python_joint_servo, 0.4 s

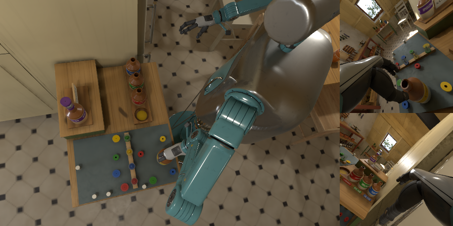R joints -2 71 -36 126 35 -7 16, 354 -201 311, 33 34 -88, 62 63 48, 96, tips 15 -12 123, 21 106 124, 4 106 125. L joints -14 70 -70 138 -17 -98 146, 105 356 194, 0 0 -100, -48 -87 0, 62, tips 15 -8 125, 24 -85 126, 7 -85 125. Torso joints 527. Base. Camera 165 535 1194, 4 -33 -94, -83 -54 15
right.servo_j([-0.032, 1.246, -0.631, 2.191, 0.613, -0.126, 0.284])
right.gripper.move(0.096)
right.move_thumb(0.015, -0.012, 0.123)
right.move_index(0.021, 0.106, 0.124)
right.move_middle(0.004, 0.106, 0.125)
left.servo_j([-0.242, 1.225, -1.222, 2.415, -0.304, -1.711, 2.541])
left.gripper.move(0.062)
left.move_thumb(0.015, -0.008, 0.125)
left.move_index(0.024, -0.085, 0.126)
left.move_middle(0.007, -0.085, 0.125)
torso.move(0.527)
base.move(0.000, 0.000, 0.000)

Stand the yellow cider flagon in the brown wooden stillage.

right.servo_j([-0.032, 1.246, -0.632, 2.191, 0.613, -0.125, 0.283])
left.servo_j([-0.201, 1.138, -1.264, 2.233, -0.313, -1.619, 2.564])
left.gripper.move(0.031)
left.move_thumb(0.015, -0.024, 0.125)
left.move_index(0.024, -0.068, 0.126)
left.move_middle(0.007, -0.068, 0.125)
